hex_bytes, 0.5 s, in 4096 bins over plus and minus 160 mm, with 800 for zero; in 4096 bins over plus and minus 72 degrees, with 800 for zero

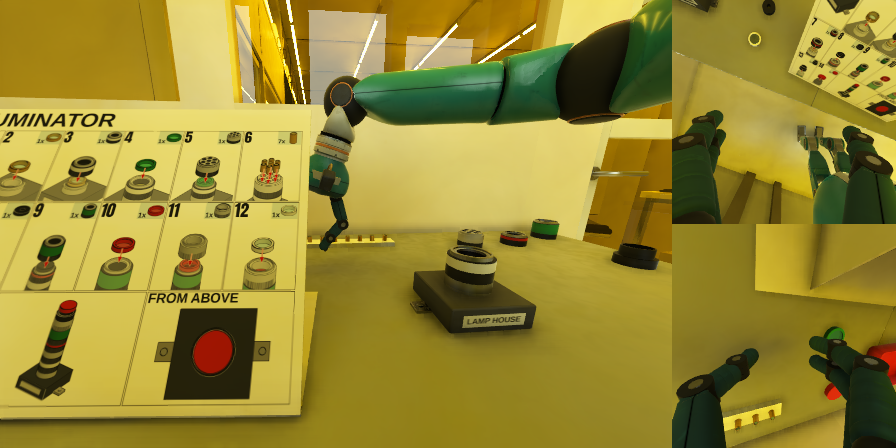R -55 116 393, -31 95 3, -94 -30 -17, 56, tips 0 -37 145, 12 36 147, -12 36 146. L -404 -116 8, -10 97 22, 92 0 40, 126, tips 0 75 145, 12 -74 147, -12 -74 147. Base. Camera 192, 0 22 98, 100 0 0

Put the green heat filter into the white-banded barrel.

6F5AF69C37927A53C48DF800800800800800800800800800800800800800800800000800800800800800800800800800800800800
